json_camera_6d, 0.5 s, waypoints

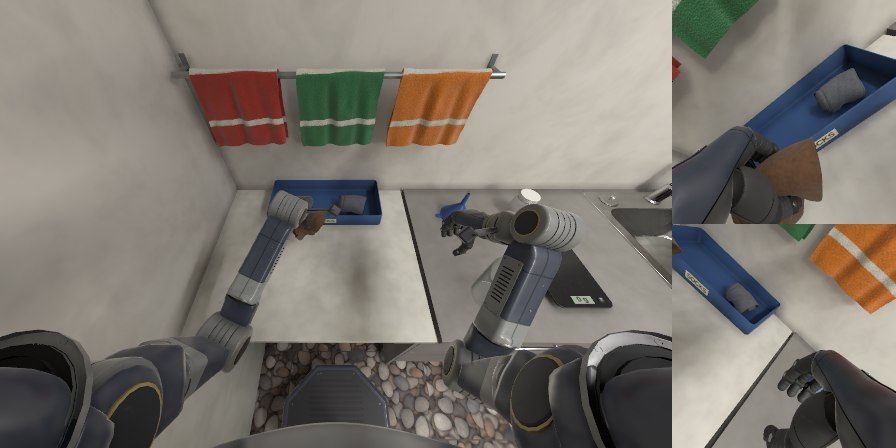R 305 47 590, 0 62 79, -14 -78 61, 43, tips 15 18 124, 21 75 125, 4 76 125, -13 76 122, -28 78 109. L -90 -5 725, 0 58 82, 1 82 -58, 18, tips 16 -27 125, 21 -60 126, 4 -59 126, -12 -53 122, -28 -54 110. Base. Head 0 52. Camera 984, 0 -62 -79
{"right": {"position": [0.305, 0.047, 0.590], "rotation": [-0.990, 0.110, -0.086, -0.139, -0.778, 0.612], "gripper": 0.043, "thumb": [0.015, 0.018, 0.124], "index": [0.021, 0.075, 0.125], "middle": [0.004, 0.076, 0.125], "ring": [-0.013, 0.076, 0.122], "little": [-0.028, 0.078, 0.109]}, "left": {"position": [-0.090, -0.005, 0.725], "rotation": [1.000, -0.004, 0.004, 0.006, 0.817, -0.576], "gripper": 0.018, "thumb": [0.016, -0.027, 0.125], "index": [0.021, -0.060, 0.126], "middle": [0.004, -0.059, 0.126], "ring": [-0.012, -0.053, 0.122], "little": [-0.028, -0.054, 0.110]}, "base": [0.000, 0.000, 0.000], "head": [0.001, 0.906]}

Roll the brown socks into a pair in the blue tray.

{"right": {"position": [0.305, 0.047, 0.590], "rotation": [-0.990, 0.110, -0.086, -0.139, -0.778, 0.612], "gripper": 0.042, "thumb": [0.015, 0.018, 0.124], "index": [0.021, 0.075, 0.125], "middle": [0.004, 0.076, 0.125], "ring": [-0.013, 0.076, 0.122], "little": [-0.028, 0.078, 0.109]}, "left": {"position": [-0.111, -0.050, 0.750], "rotation": [1.000, 0.002, 0.002, -0.001, 0.842, -0.540], "gripper": 0.003, "thumb": [0.015, -0.031, 0.124], "index": [0.021, -0.058, 0.125], "middle": [0.004, -0.059, 0.125], "ring": [-0.012, -0.053, 0.122], "little": [-0.027, -0.055, 0.110]}, "base": [0.000, 0.000, 0.000], "head": [0.001, 0.906]}
